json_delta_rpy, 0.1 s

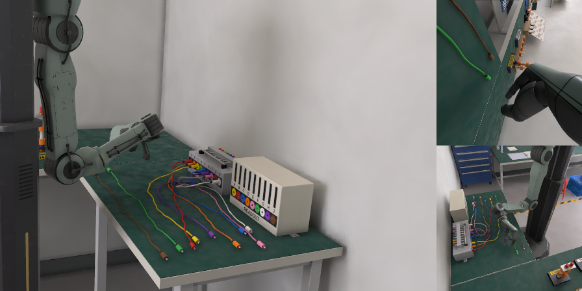R 512 137 99, 70 46 -55, -54 84 0, 8, tips 19 38 149, 21 75 151, 8 54 88, -13 48 80. Base. Camera -918 -1265 663, 80 54 -26, 58 -81 8

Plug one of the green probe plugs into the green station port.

{"arm": {"position": {"x": -11.8, "y": 11.7, "z": -6.9}, "rotation": {"roll": 1.1, "pitch": 0.0, "yaw": 4.7}, "grip": 0.06}}
